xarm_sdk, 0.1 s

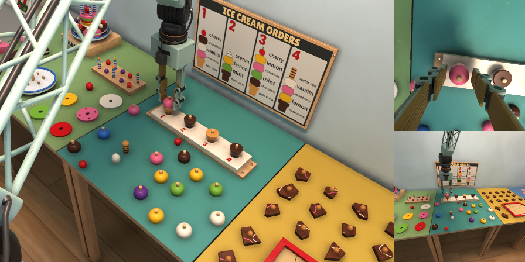R 830 396 86, 0 0 -100, 0 -100 0, 56. Camera 62 -288 883, 60 43 -67, 64 -76 9
arm.set_servo_cartesian([829.8, 396.1, 86.1, 179.9, 0.2, 0.0])
arm.set_gripper_position(269)

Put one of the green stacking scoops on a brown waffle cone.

arm.set_servo_cartesian([829.8, 396.1, 106.1, 179.9, 0.2, -3.0])
